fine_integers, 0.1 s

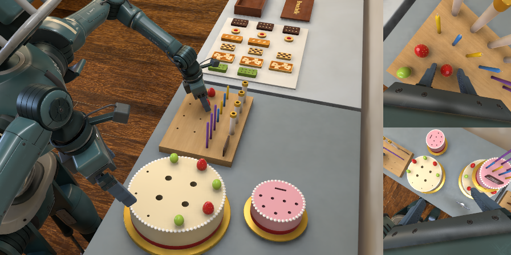R 327 -236 1250, 36 21 -91, 51 -86 0, 110. L 453 450 896, 34 9 -94, 24 -97 -1, 50. Base. Camera 504 -745 1822, -6 75 -66, 100 9 0
32671,-23587,124991,-28624,-7816,-6248,11000,45304,45039,89566,-30223,-3712,-5418,4999,0,0,0

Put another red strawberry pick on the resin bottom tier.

32656,-23592,125002,-28621,-7815,-6252,11000,45322,45072,89280,-30218,-3721,-5427,4999,4,1,0
